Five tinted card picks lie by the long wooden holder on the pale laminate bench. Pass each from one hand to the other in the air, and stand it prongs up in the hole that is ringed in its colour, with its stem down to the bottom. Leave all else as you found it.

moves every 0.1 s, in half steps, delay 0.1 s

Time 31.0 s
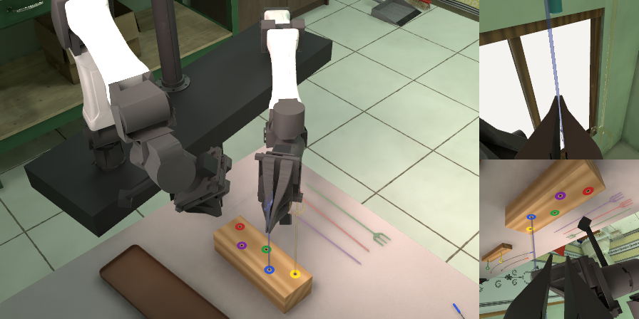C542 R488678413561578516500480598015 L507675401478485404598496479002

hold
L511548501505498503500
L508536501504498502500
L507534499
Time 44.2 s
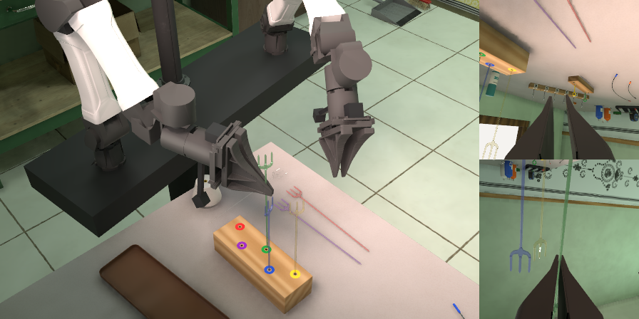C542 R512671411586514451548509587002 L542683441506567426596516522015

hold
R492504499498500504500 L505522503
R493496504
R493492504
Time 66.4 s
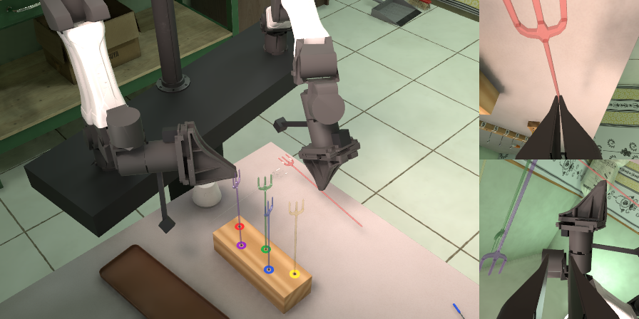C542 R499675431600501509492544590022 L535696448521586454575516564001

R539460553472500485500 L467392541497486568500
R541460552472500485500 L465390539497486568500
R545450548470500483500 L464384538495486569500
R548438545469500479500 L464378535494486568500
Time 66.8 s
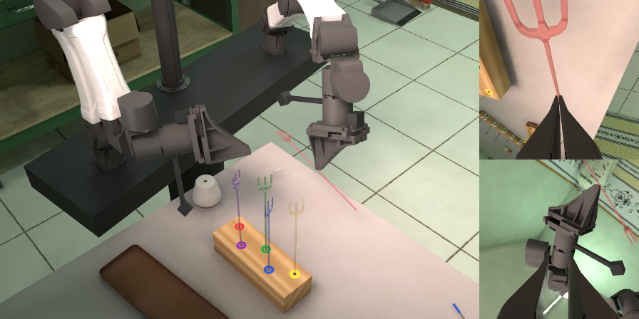C542 R505670441599497514490553584022 L533688453500589455564534569001

R548436545469500479500 L464384541495486569500
R550440547469500479500 L463392544498486569500
R550446547472500482500 L465392545498486569500
R551454549472498485500 L466394544497488568500
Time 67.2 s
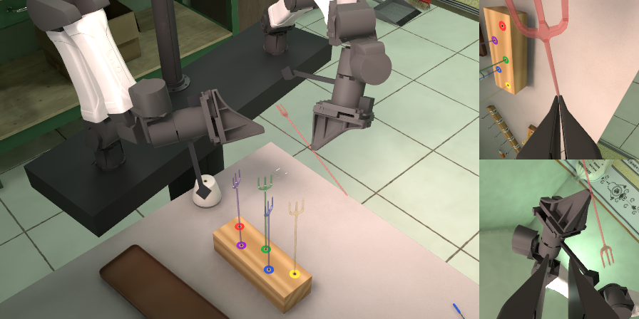C542 R511666450598493520489561578022 L531678457479586454548550572001

R554466549474498488500 L473396536496488566500
R554478549478496492500 L479396525489488561500
R548482545479496491500 L484404521489490556500
R544482537482496491500 L487416522491490549500
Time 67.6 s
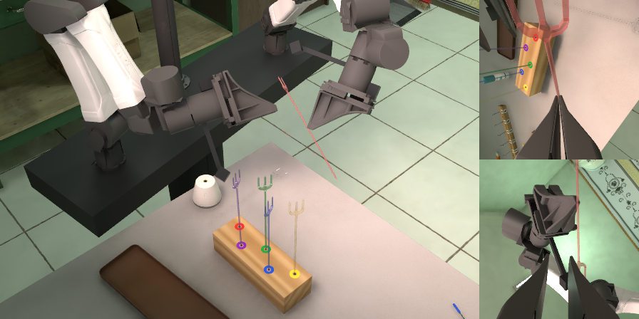C542 R518661460596489527488569571022 L528668461460578451529561573001

R533482524485500492500 L489428517491492539500
R526478512488502489500 L492442512490494529500
L492452509493496519500
R515482496494504492500 L495458504
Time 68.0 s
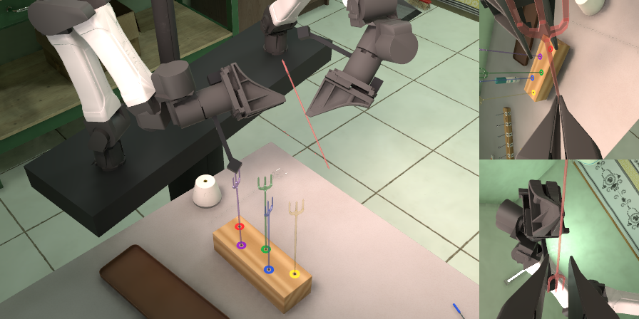C542 R521661465595489531487573567022 L527663464450570450516565574001

R510484494
hold
R512482495
R518484493
R526488494496504495500
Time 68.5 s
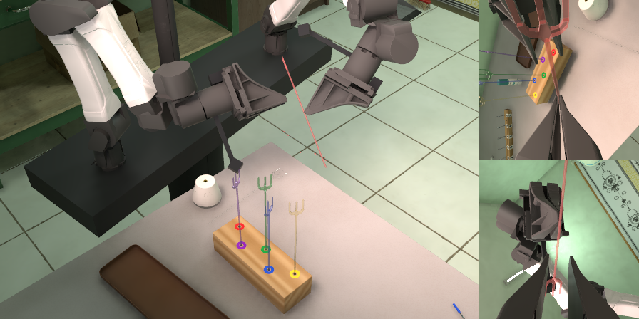C542 R522661465595489530487573567022 L527663464448569449515566574001

R539494496496504498500
R547496503497504500500
R549494509497502500500
R547492510
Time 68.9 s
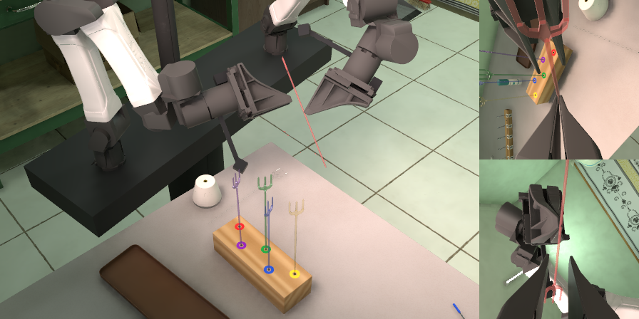C542 R525661466595489530487574566022 L527663464448569449515566574001

R538494508
R529496504
hold
hold
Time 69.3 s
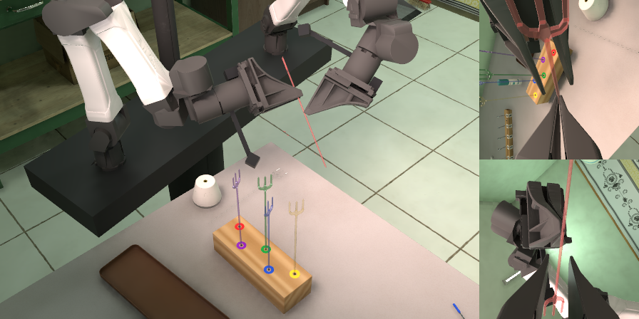C542 R530659468594489531487574566022 L527663464448569449515566574001

R515504496497502503500
R512504495
hold
R510502497498502501478
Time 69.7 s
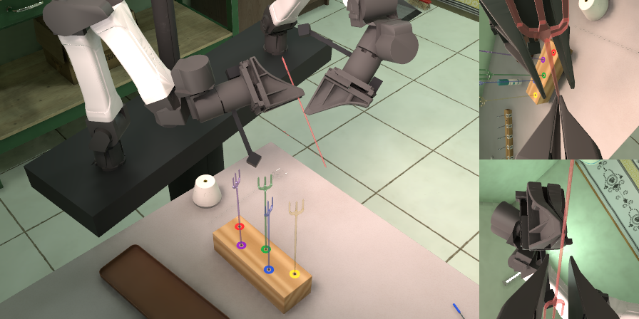C542 R530659468595489531487574566022 L527663464448569449515566574001

hold
hold
hold
hold
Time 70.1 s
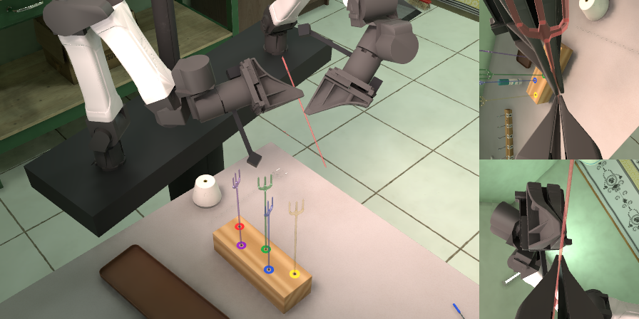C542 R530659468595489531487574566002 L527662464448569449514566574001

L503468503493498504500
hold
hold
L503468503493498504514
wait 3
R503498500500500500500 L505476506495500504500
R488490507503496497500 L510492512501502507500
R474492506510492499500 L519498510502504509500
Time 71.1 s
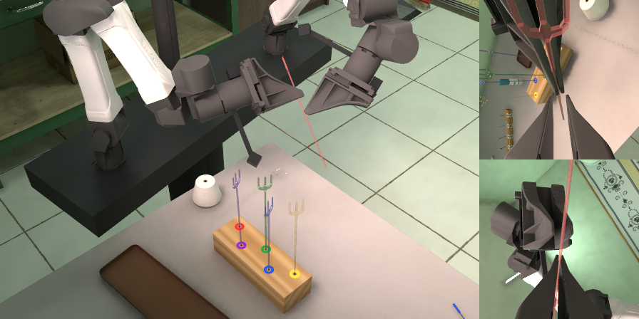C542 R530659468595489531487574566002 L527662464448568449514566574015

R460498499518492503500 L532496504499502508500
R446508485529492510500 L538494486495500512500
R437518459541496518500 L538504468490496516500
R429522437548500523500 L520522462494496521500
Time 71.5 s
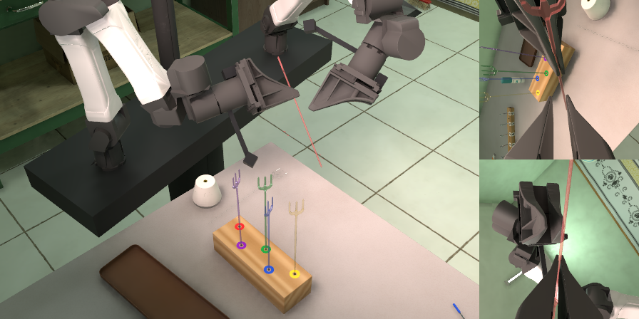C542 R527660467594489531486571569002 L530660464447567448513567573015

R422518425556502526500 L493542464501498526500
R418510417559502524500 L475548464503498529500
R424492415559502521500 L471546462502498530500
R431496414558502519500 L470546465502498530500
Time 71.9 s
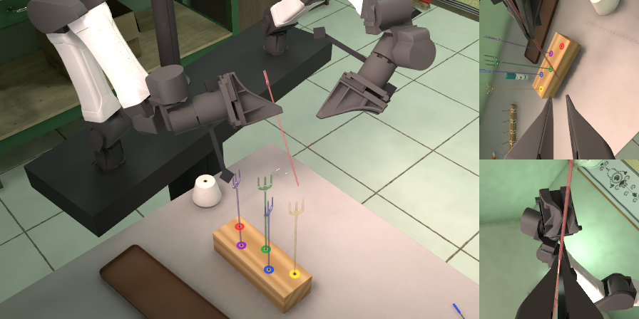C542 R518660454597490523486556582002 L531663460443563446508569572015

R436512418560502522500 L471548462502498530500
R442520415560502522500 L471548462499500530500
R444524411559506521500 L471548462499500530500
R452532420556506521500 L472548463499500530500
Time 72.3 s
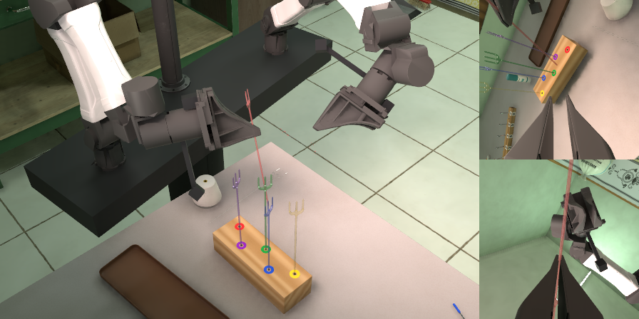C542 R508660438599493513490534593002 L529667456439557445500569572015

R461532441548504517500 L473548465500500528500
R473528468539504512500 L474546469502500527500
R481528487528504508500 L475546476503500526500
R487528497521504506500 L476542484506500523500
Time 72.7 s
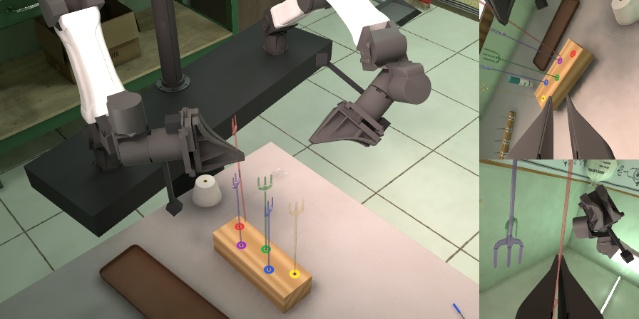C542 R501664426600498506495514599002 L527672452434550444492570571015

L478538490
R494524502 L484532493506502516500
R494524502 L483526496
hold
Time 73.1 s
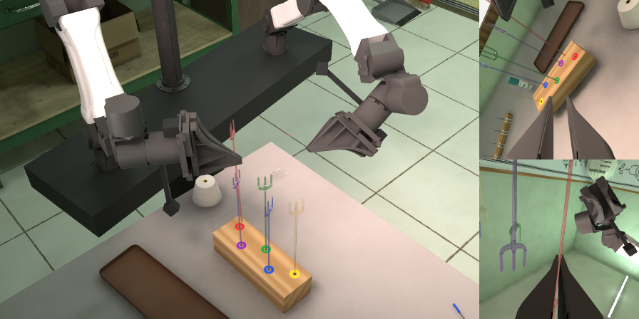C542 R501665426600499504496509600002 L526674450432546443487569571015

hold
R494518502
hold
R494518499504500505500
R494520499505500506500 L486528502
R496522501
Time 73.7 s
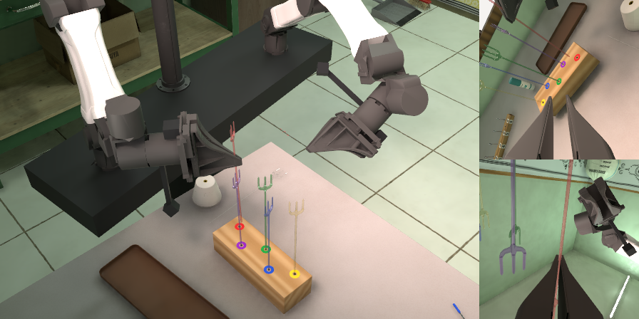C542 R501666426600499504496508600002 L526674450431545443486569571015

R496522501506500508500
R497520500
R497518500
hold
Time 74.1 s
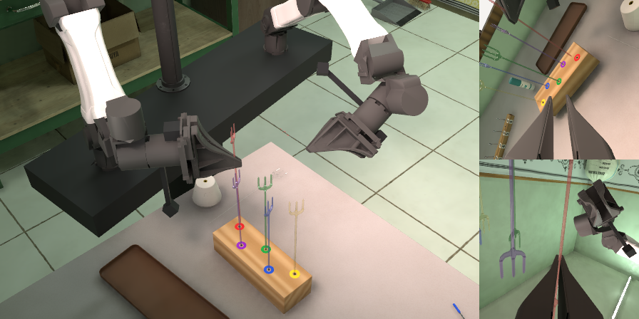C542 R500667426600501504495506600002 L526674450431545443486569571015

hold
hold
R499520498505500503500
R500528497507500505500
R500538497511500507500
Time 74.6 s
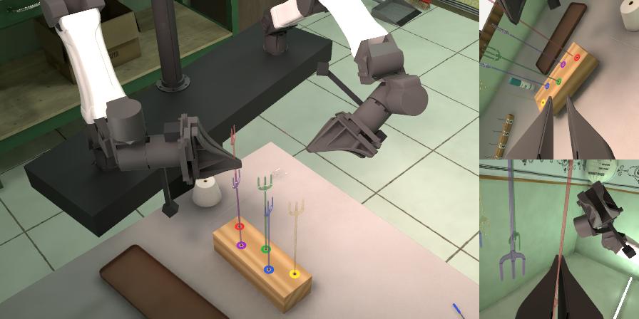C542 R500668426600502505495506600002 L526674450431545443486569571015

R500540497511500507500
R499538498509500508500
R499538498509500508500
R500538497
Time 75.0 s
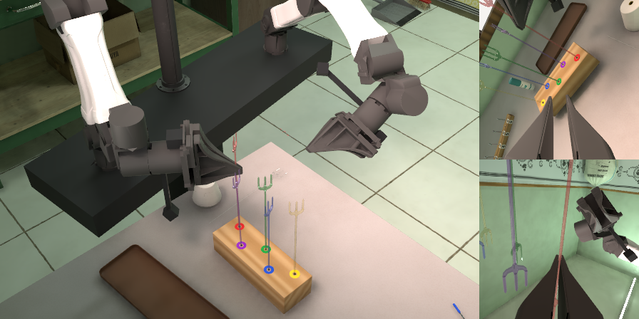C542 R501671426600503505495502600002 L526674450431545443486569571015

R502536496507500505500
hold
hold
hold
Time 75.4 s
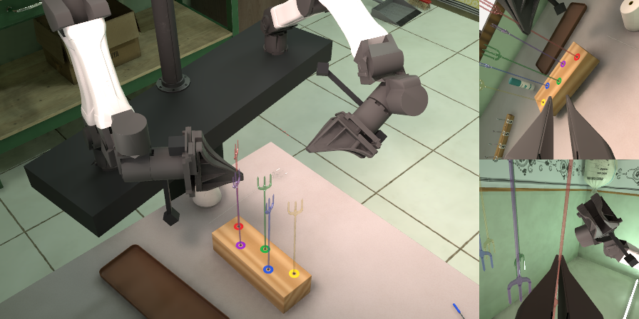C542 R501675425600505505495500600002 L526674450431545443486569571015

hold
R500512500500502500500
R498516501499502498500
R498526501495502497500
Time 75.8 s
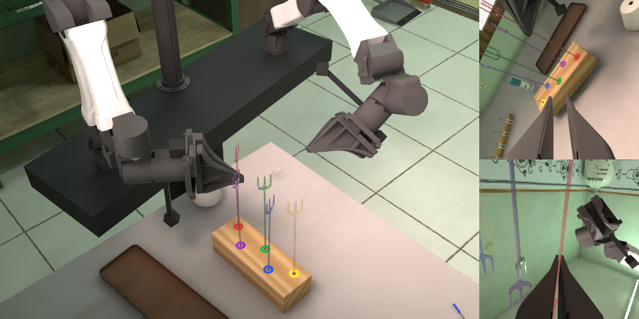C542 R501675425600506505495500600002 L526674450431545443486569571015

R497534503493502498500
R499538506
R501534507493502498500
R499532508
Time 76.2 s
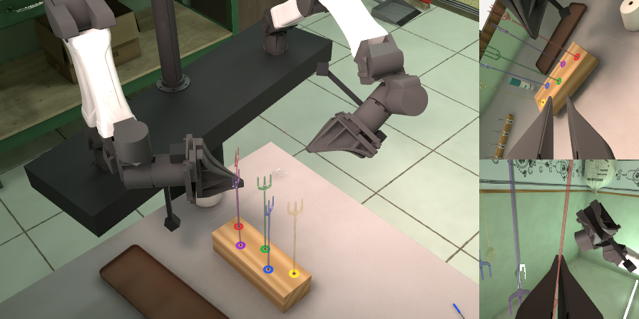C542 R501679425600505505495500600002 L526674450431545443486569571015

R499532508
R498524507
R499518506
R498512504
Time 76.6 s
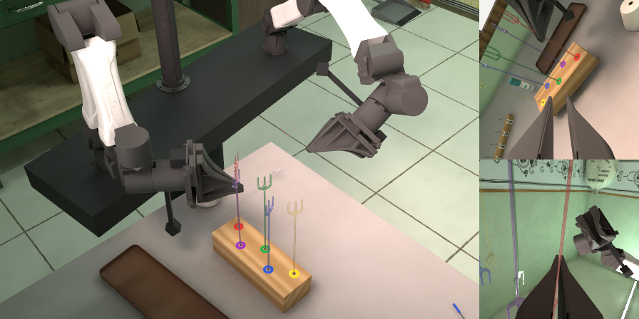C542 R501682426600504504496503600002 L526674450431545443486569571015

R500508503500500500500
hold
hold
R498508501500500500520
hold
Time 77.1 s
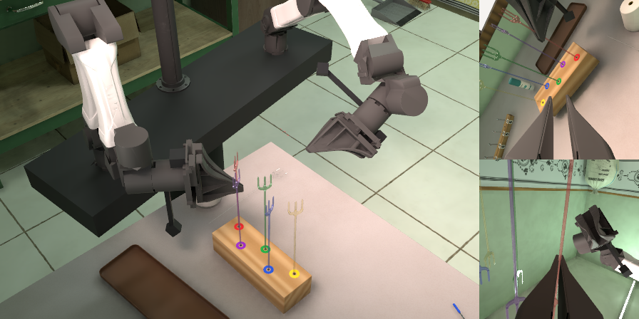C542 R501682426600504504496503600002 L526674450431545443486569571015

hold
hold
R500506503
hold
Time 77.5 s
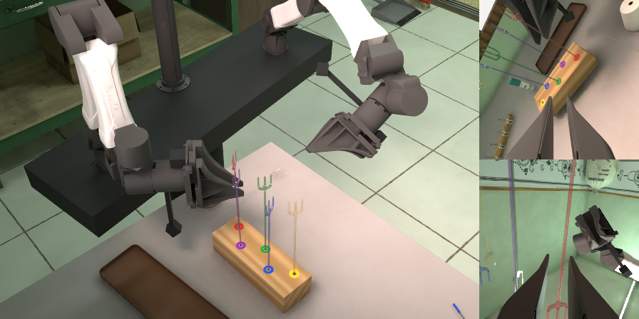C542 R501682426600503504496503600022 L526674450431545443486569571015

R498506504501498502500
R483498511501494502500
R465490521504490502500
R447484524510490502500
R430474519513492503500
R432464512514492501500
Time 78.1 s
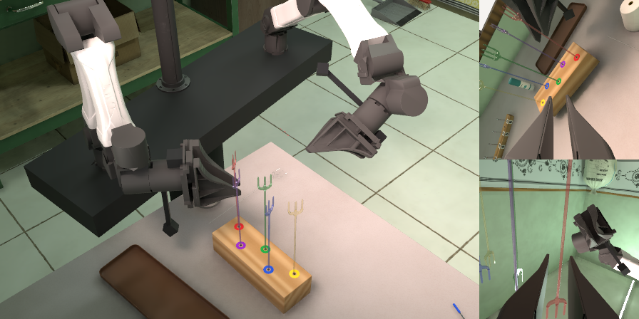C542 R498682426600503505495503600022 L526674450431545443486569571015

R440452506511492501500
R444438508510492499500
R450422508506492498500
R454412502500494497500
